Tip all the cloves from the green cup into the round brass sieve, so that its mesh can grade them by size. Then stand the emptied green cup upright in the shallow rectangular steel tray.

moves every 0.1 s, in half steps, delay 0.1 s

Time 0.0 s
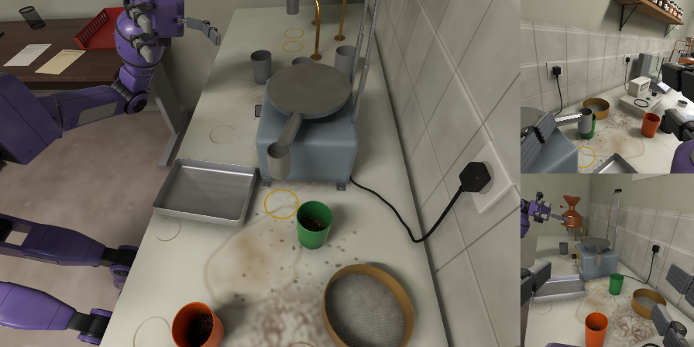C552 R438565233553507585584511447128e361632186 L458564382556507417422469445128e379631437

hold
L504504494502498500500
L509510485502494502495
L517518469506488504500
L526530452509480507493
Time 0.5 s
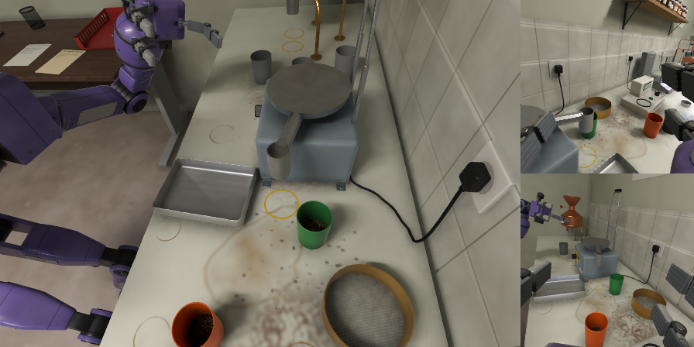C552 R438565233553507585584511447128e361632186 L459565379558509419425469442125e378631438

L535540437511474509500
L540548427513470511500
L541554421515468513500e514440521
L539556419515468511495e533428517
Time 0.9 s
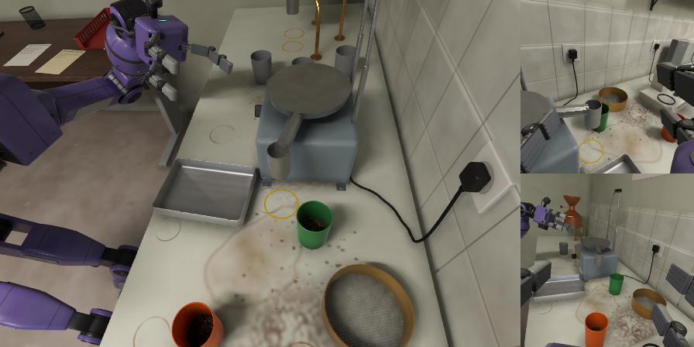C552 R438565233553507585584511447128e361632186 L467575365572521434440470426121e376624442

L537554423515470511500e551418508
L534552431513472511500
L531550436513472509500
L527546446511476507500
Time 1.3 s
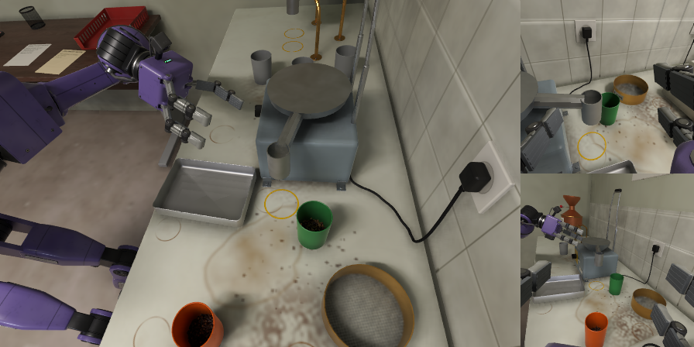C552 R438565233553507584584511447128e361632186 L475587349582534454462474411116e387607443

L526540454509478507500e590488451
L526544454509478509495e607540425
L533554441511474511500e621556396
L538564431515470513493
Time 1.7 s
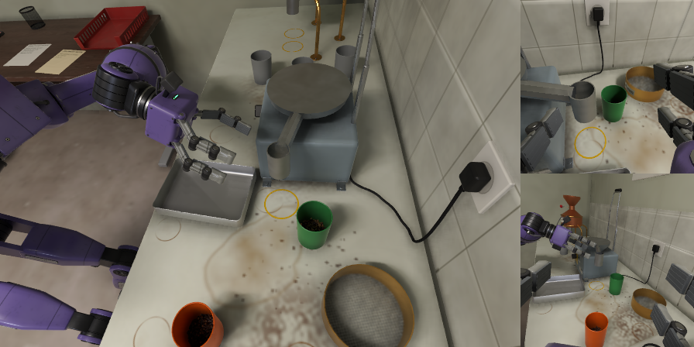C552 R438565233553507584584511447128e361632186 L481597338587542473480479404116e407603433

L538568429515468513500
L536572435515468511497e586504383
L537576443515468511500e571472400
L540576453515470511500e556464408
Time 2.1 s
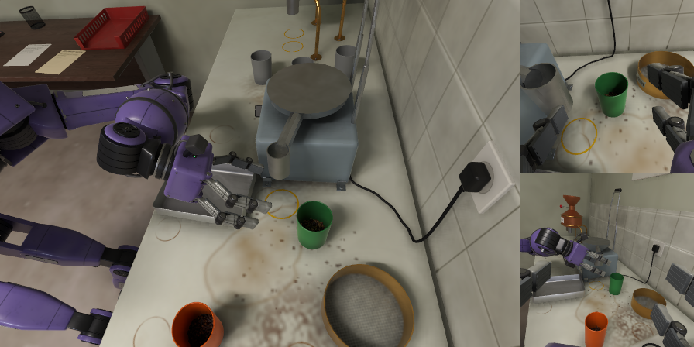C552 R438565233553507585584511447128e361632186 L490612323586551500505490401106e430610406

L537574463513472511500e543466421
L530566476511476511500e532472436
L521548488507484509500e520480458
L514528495504492504500e508492479
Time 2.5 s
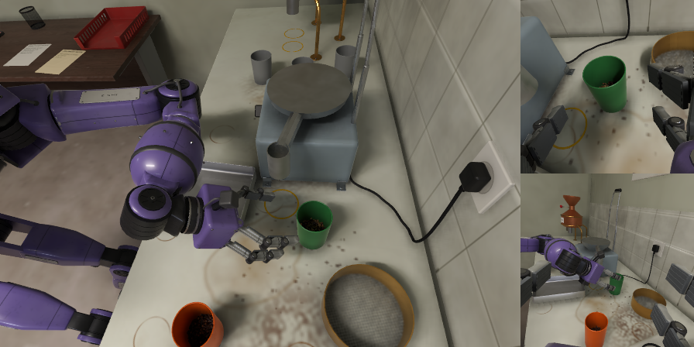C552 R438565233553507585584511447128e361632186 L497627316580556522526501403106e441603387

L508512501500496502500e503498492
hold
L500502500
hold
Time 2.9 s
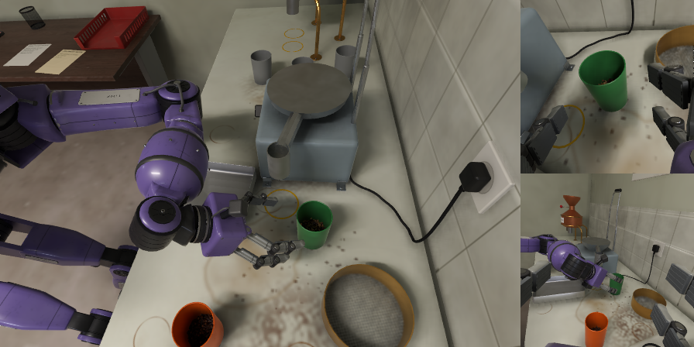C552 R438565233553507585584511447128e361632186 L499629316578557525528502404106e442602384

L502502500
L512508503e502484504
L524518506500500502500e501474508
L539528511e501470510
L553538517500502502491e501470508
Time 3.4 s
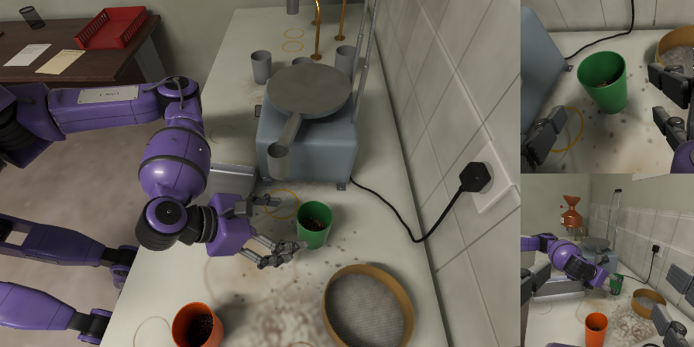C552 R438565233553507585584511447128e361632186 L501631316578557525528502404106e442599385

L557542517e502484504
L555540517500500500484e500504500
L545536514
L535528511
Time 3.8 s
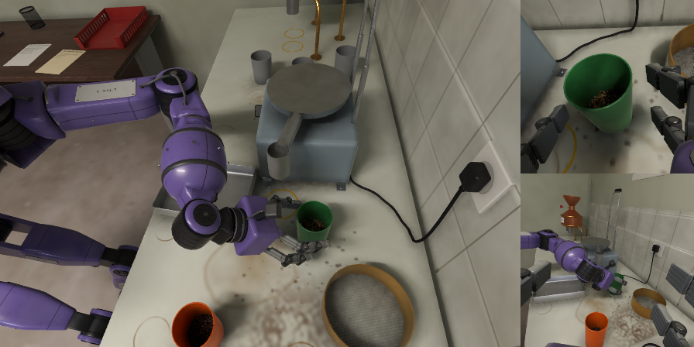C552 R438565233553507585584511447128e361632186 L513640320578558525528503404096e442596385

L522518506
L512510503
hold
hold
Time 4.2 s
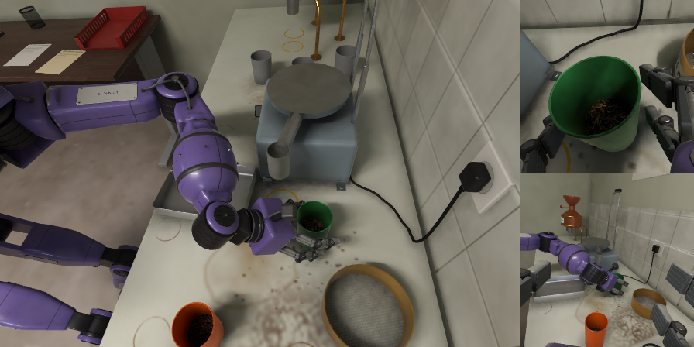C552 R438565233553507585584511447128e361632186 L519644321578558525528503404090e442598385

L500500500500502500475
hold
hold
L500500500
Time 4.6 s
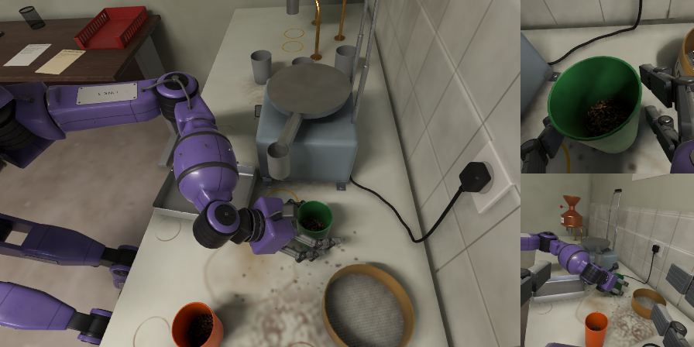C552 R438565233553507585584511447128e361632186 L519645321578558524527503404090e442598385

hold
hold
hold
hold
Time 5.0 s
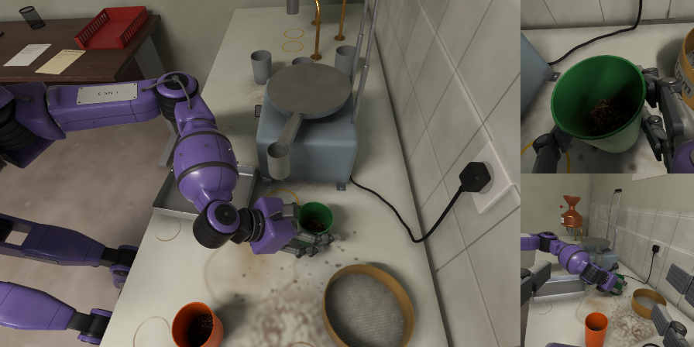C552 R438565233553507585584511447128e361632186 L519645321578558524527503404070e442598385

hold
hold
L500494500
L500484500
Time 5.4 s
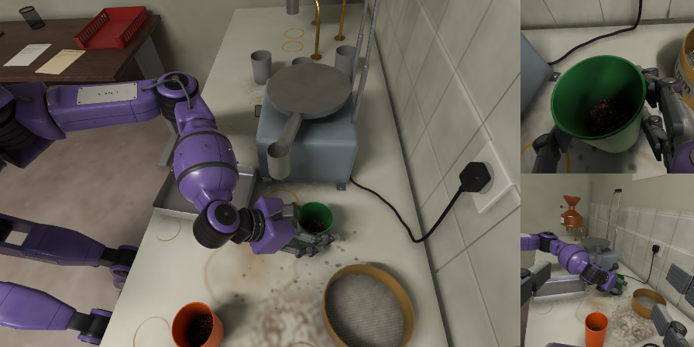C552 R438565233553507585584511447128e361632186 L519645321578558524527503404070e442598385

L502472498504502502500
L502464496510504505500
L506458495518506506500
L509456489525508508500
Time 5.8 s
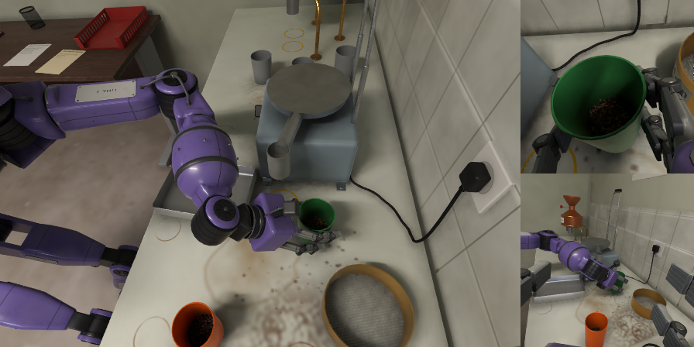C552 R438565233553507585584511447128e361632186 L519639321577558525526507404070e443595385

L515458483529510511500
L520464480533512511500
L522470476533514511500
L524474472533514511500
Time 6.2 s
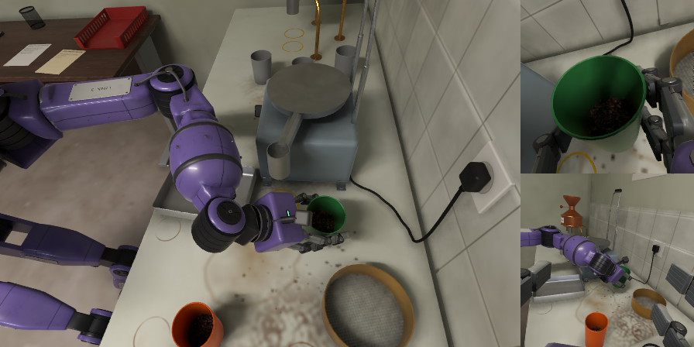C552 R438565233553507585584511447128e361632186 L523631318575558532517529406070e445588377

L527480470533514511500
L529484468533514511500
L529490466533514511500
L529494466531512511500
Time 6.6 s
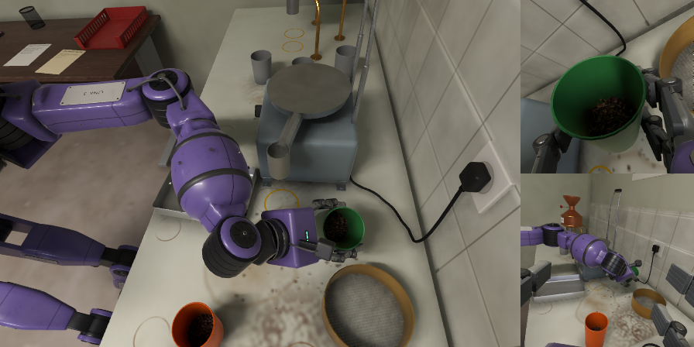C552 R438565233553507585584511447128e361632186 L529626312574555539504554416070e447584363

L527498468529512509500
L522500472525512508500
L516504481518508506500
L509502489510504503500
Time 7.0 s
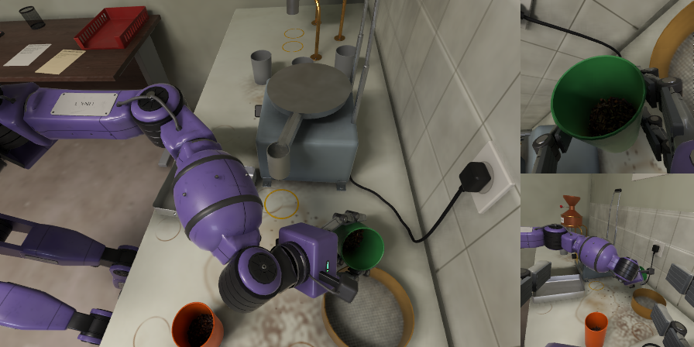C552 R438565233553507585584511447128e361632186 L535626304573551545491572432070e446583347

L504502494
hold
hold
hold
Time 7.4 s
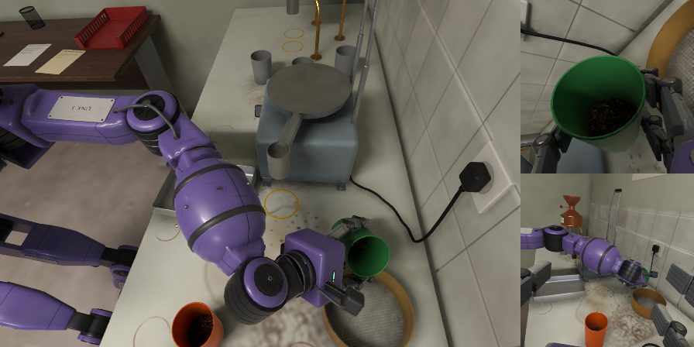C552 R438565233553507585584511447128e361632186 L536626303573551546490574434070e446583346

hold
L500500502506504503500
L502498502512506503500
L504498500520510506500
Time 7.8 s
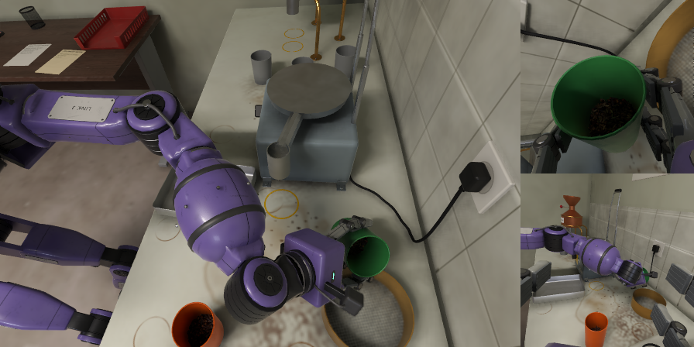C552 R438565233553507585584511447128e361632186 L536626303573550546489575435070e446583346

L504498498525512510500
L506498499529514511500
L508496497531516511500
L508496497533516511500
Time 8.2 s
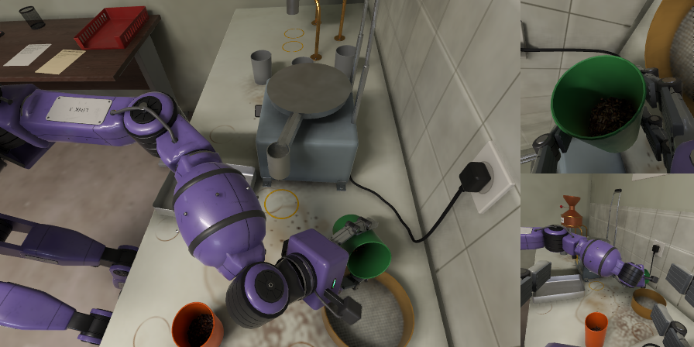C552 R438565233553507585584511447128e361632186 L537626303574546548479585451070e446582344

L508498495533514513500
L508498495531514513500
L508498495531514511500
L509498493531516511500
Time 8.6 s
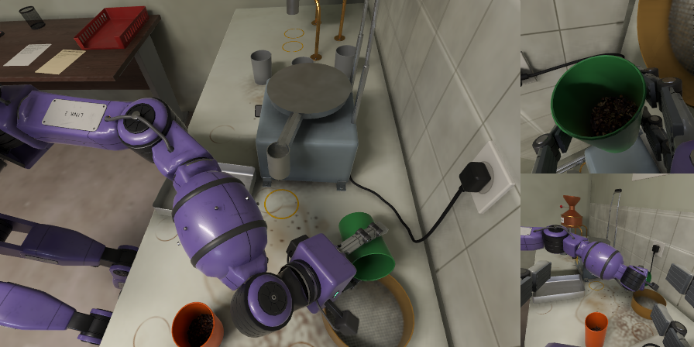C552 R438565233553507585584511447128e361632186 L539625302576540550465591479070e445582338

L509496491533516513500
L509494491533514513500
L509496487531514511500
L509498489531514511500
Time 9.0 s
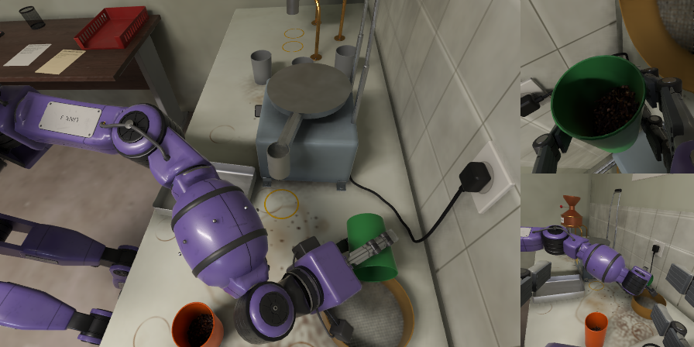C552 R438565233553507585584511447128e361632186 L541624300579535551456589507070e444582334

L509498487531516511500
L507496489529514511500
L507496489527512510500
L507498487525512510500
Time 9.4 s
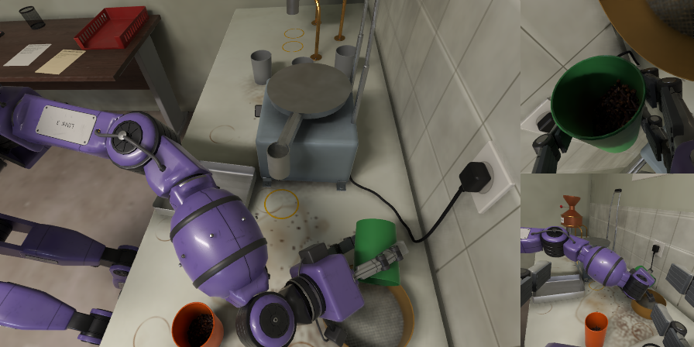C552 R438565233553507585584511447128e361632186 L543624298581530550451582530070e443582331

L507498487525512510500
L507498489527512510500
L507498487527514510500
L505496486525512508500
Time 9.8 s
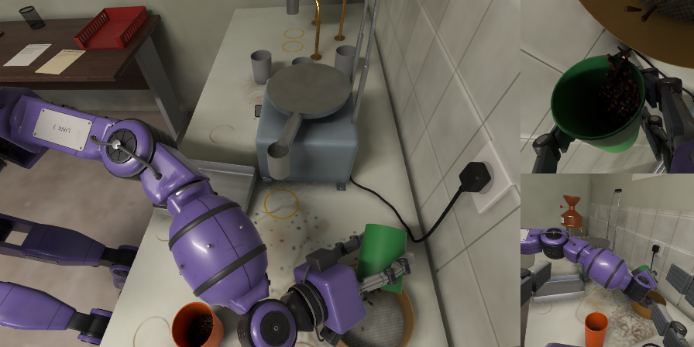C552 R438565233553507585584511447128e361632186 L545623295583527548449570550070e442583328

L507496489525512508500
L507496487525512510500
L505496484527512510500
L505496484527512510500
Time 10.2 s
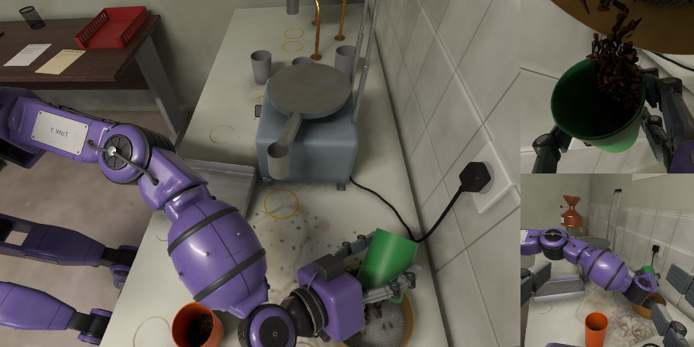C552 R438565233553507585584511447128e361632186 L546623292586523545450555567070e441583326

L505498486525512510500
L505498488523512508500
L505498488523512508500
L505498490517508508500
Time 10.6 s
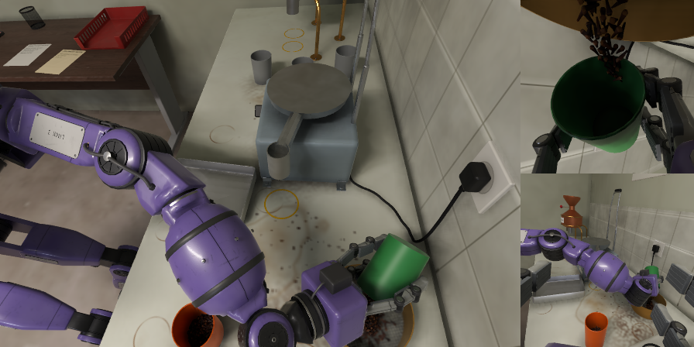C552 R438565233553507585584511447128e361632186 L547622289588521542453536581070e440583324

L503498494510504505500
L500500496506502503500
L500500498502502500500
hold
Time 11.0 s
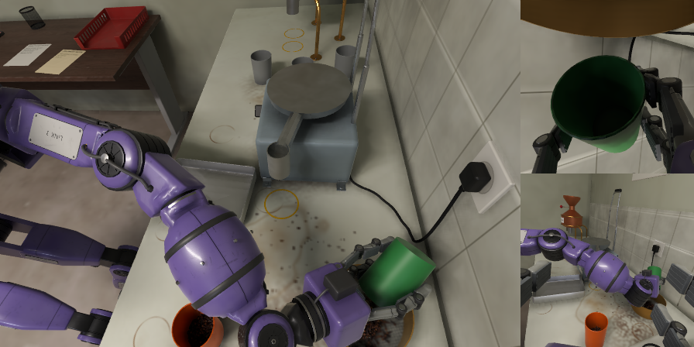C552 R438565233553507585584511447128e361632186 L548622288589521540456526586070e440583323

hold
hold
hold
L494498501496500498500
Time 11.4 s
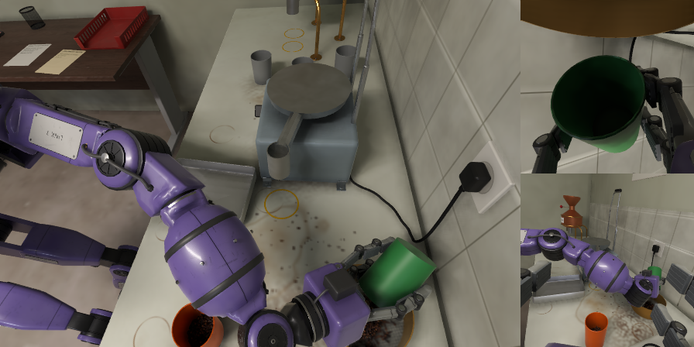C552 R438565233553507585584511447128e361632186 L548622288590520539456526586070e440582324

L488496503490500497500
L477490506484500495500
L467486509477500492500
L459482511469500491500
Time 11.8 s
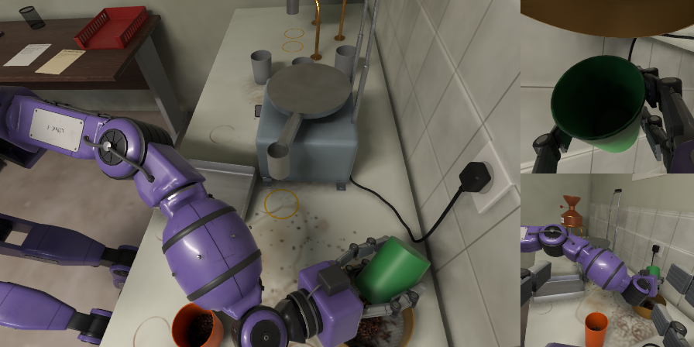C552 R438565233553507585584511447128e361632186 L544621288590521537458536583070e443576331

L455482514465500491500
L452482516463500491500
L452484518463500491500
L452484518462500493500
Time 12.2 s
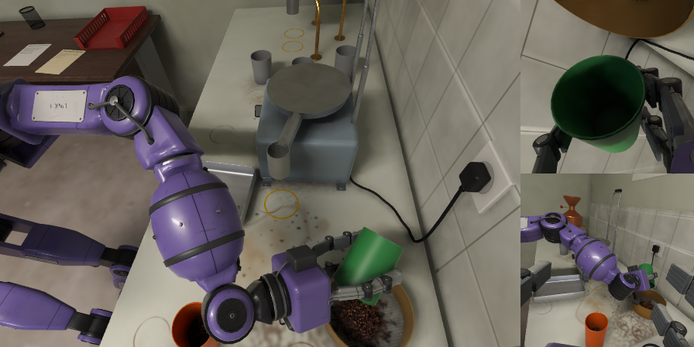C552 R438565233553507585584511447128e361632186 L534617291592524530462559571070e445568345

L452488518462500495500
L452490522462500497500
L454490524462500497500
L454492524462500499500
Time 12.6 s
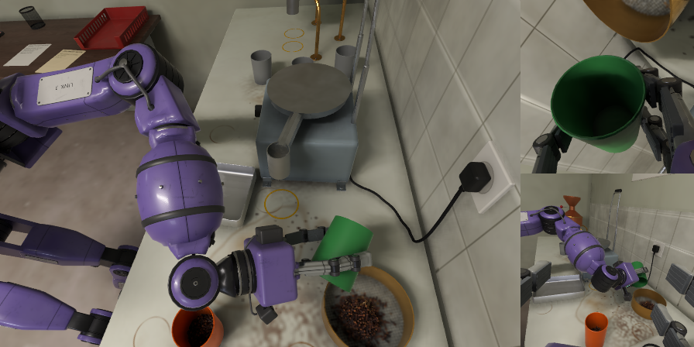C552 R438565233553507585584511447128e361632186 L524614295593527523464576554070e445565355

L454494524462500499500
L454496526462500501500e492492566
L455498528462500503500
L455496528464500503500
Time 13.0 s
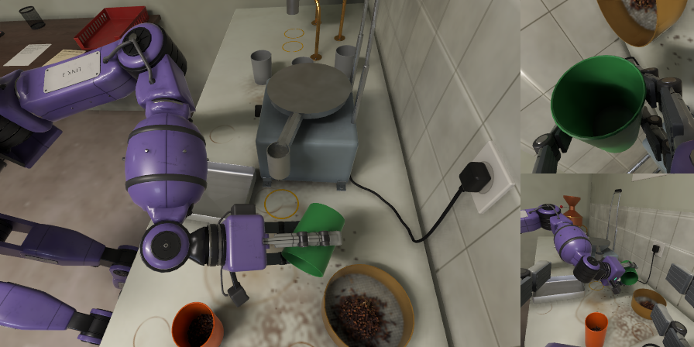C552 R438565233553507585584511447128e361632186 L514613301594532514465589530070e444564370

L455500530463500505500
L457500530463500507500
L457500530461500507500
L457504530463500509500
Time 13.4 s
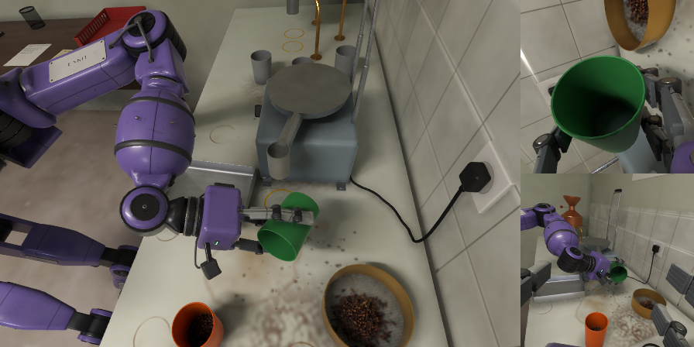C552 R438565233553507585584511447128e361632186 L504612307592538504462592504070e441565385

L457504532463500509500
L459504533463500511500e468504570
L459506533465502513500e462502571
L459506533465502513500e456504573
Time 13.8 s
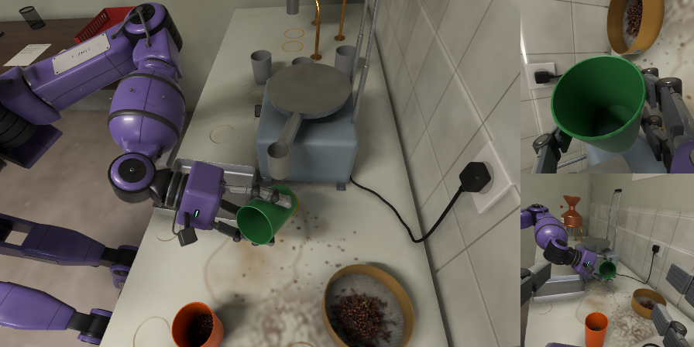C552 R438565233553507585584511447128e361632186 L493613315589545490454585475070e433567405

L459508535465502513500e450504574
L461510535467502515500
L461508535466500517500
L461510535468500519500
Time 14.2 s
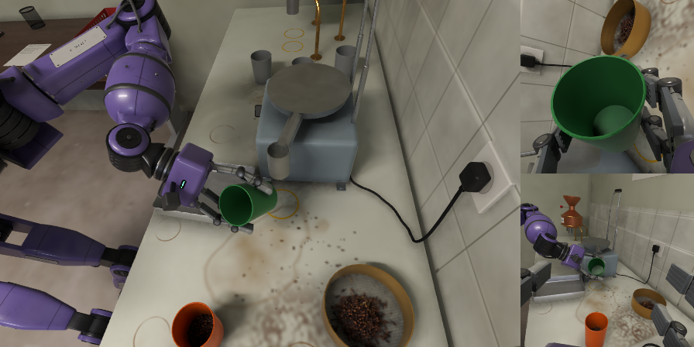C552 R438565233553507585584511447128e361633186 L484615322583550476445570455070e421568421

L463512537468502519500
L463514537468502519500
L463516537468502521500
L465516537470500524500
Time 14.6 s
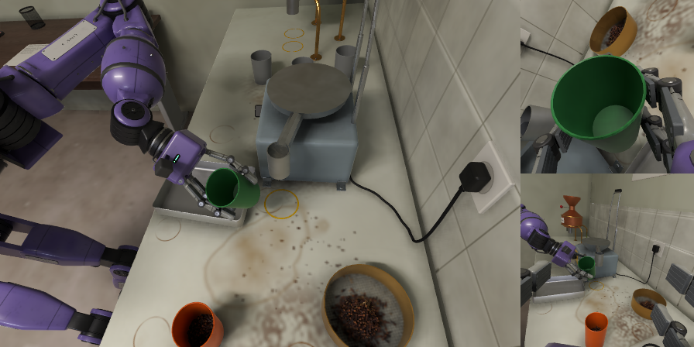C552 R438565233553507585584511447128e361633186 L477617329577554465437551442070e409567431

L465518537472502524500
L467522537472502524500
L467524539472502526500
L468532541476504524500
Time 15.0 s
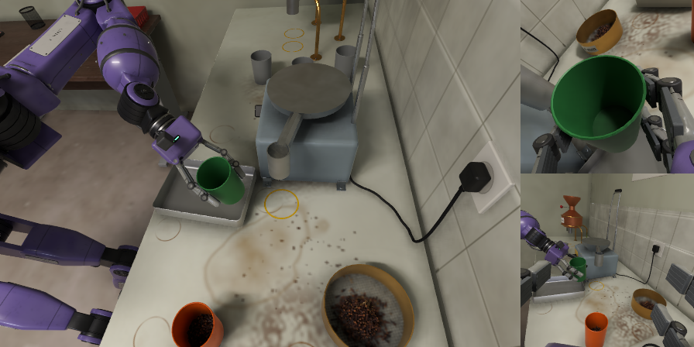C552 R438565233553507585584511447128e361633186 L469621337566557451430525434070e392565441

L468540541482506519500
L475550538489506511500
L481558531493506507500
L488560519
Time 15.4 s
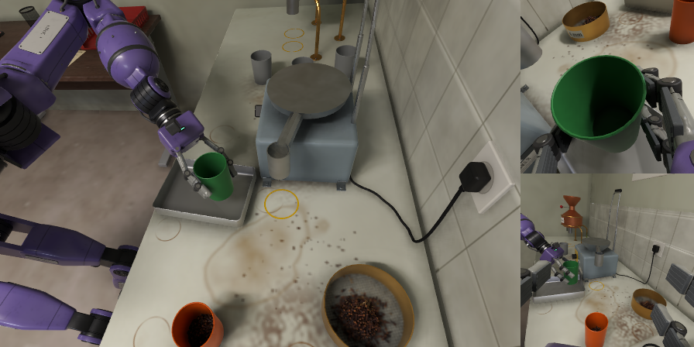C552 R438565233553507585584511447128e361633186 L462632347555558440425504434070e379563445

L495554510
L498540502
L500528500
L500518500
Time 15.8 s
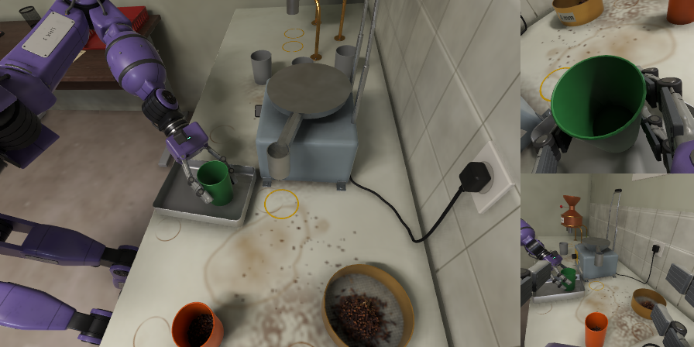C552 R438565233553507585584511447128e361633186 L461641349554558439424503435070e381564444

L500510500
hold
hold
L500502500500502500529
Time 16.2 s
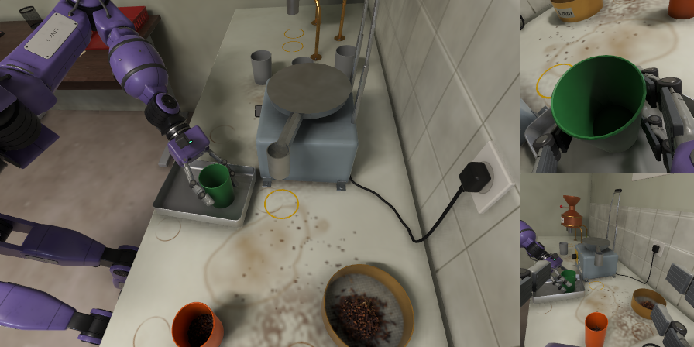C552 R438565233553507585584511447128e361632186 L461644349554558439424503435070e383565444

hold
hold
hold
hold
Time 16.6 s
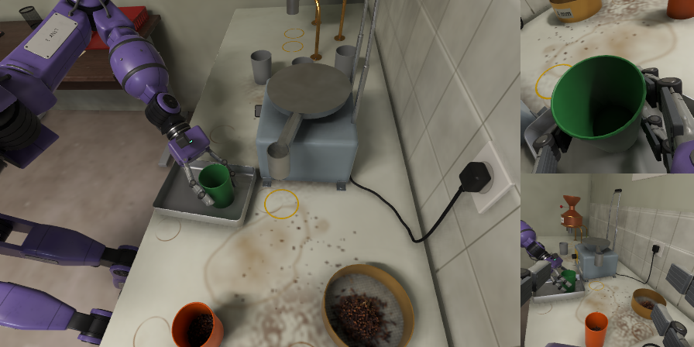C552 R438565233553507585584511447128e361633186 L461644349553558438423503436070e383565444

hold
L500498500
hold
L500498500500500500504
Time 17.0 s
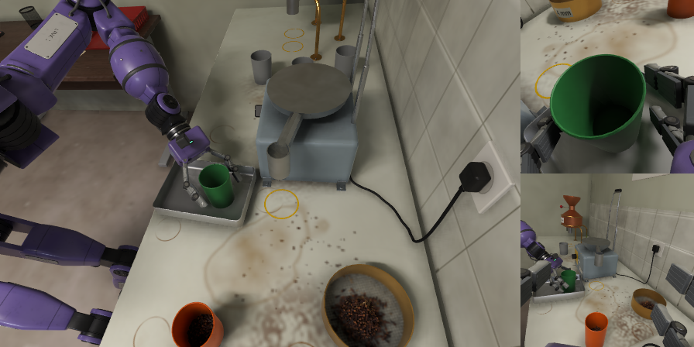C552 R438565233553507585584511447128e361633186 L461644349554558438423503436100e383565444

L500492500
L500482500500500500507
L500466500
L500450500500498500508
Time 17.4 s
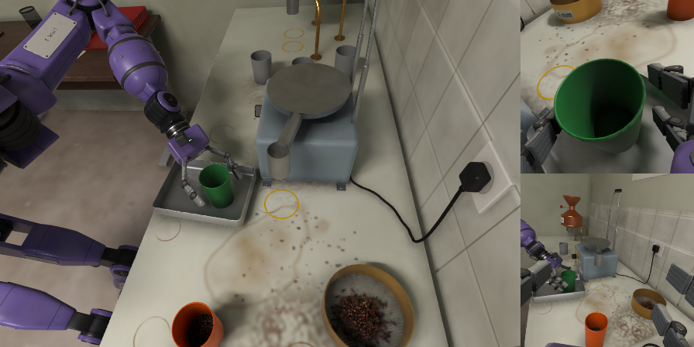C552 R438565233553507585584511447128e361633186 L461642349554558439423503436110e382565444

L500432500
L500422500500500500507
L500416500e465488505
L500414498500502500504
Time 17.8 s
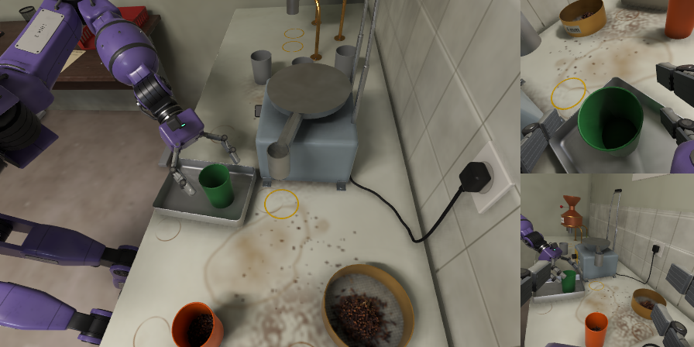C552 R438565233553507585584511447128e361633186 L461628349554558439424503435124e375560445

L500416498
L500428500
L500444500
L500462500
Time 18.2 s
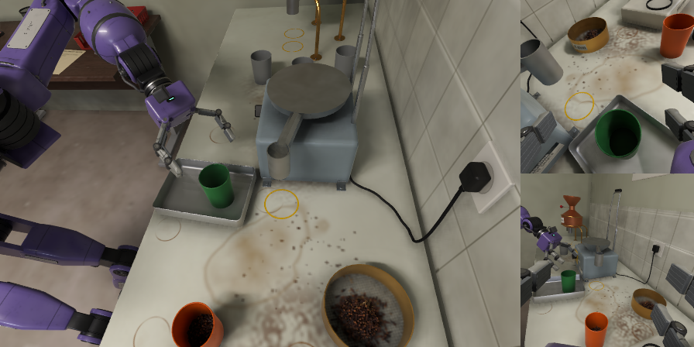C552 R438565233553507585584511447128e361632186 L461610349554558439423503436128e369559446

L500482500
hold
hold
hold
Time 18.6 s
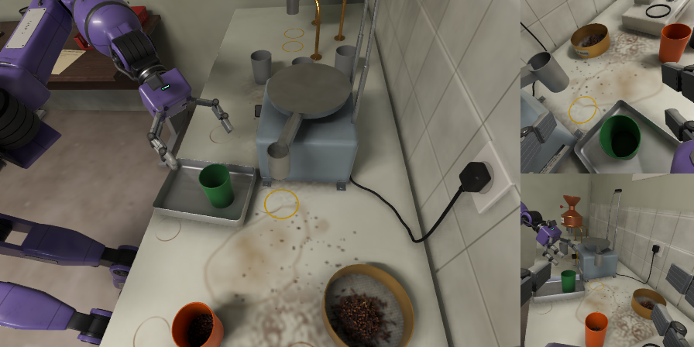C552 R438565233553507585584511447128e361632186 L461605349554558439423503436128e368559446

hold
hold
hold
hold
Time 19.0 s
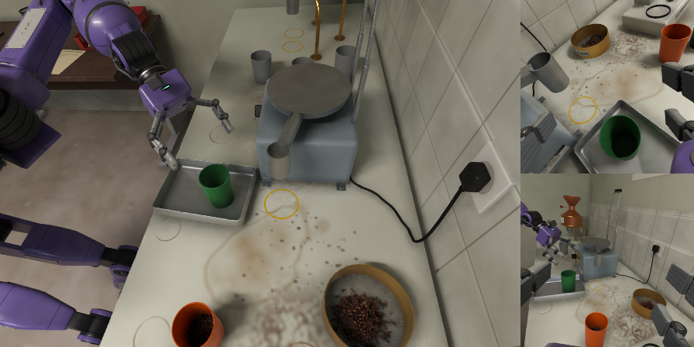C552 R438565233553507585584511447128e361632186 L461605349554558439423503436128e368559446

hold
hold
hold
hold
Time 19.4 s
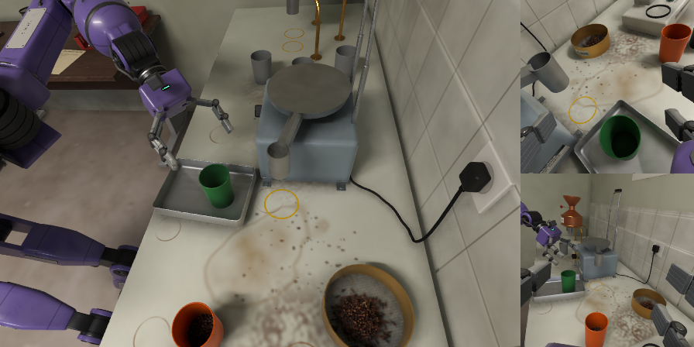C552 R438565233553507585584511447128e361632186 L461605349554558439423503436128e368559446

done
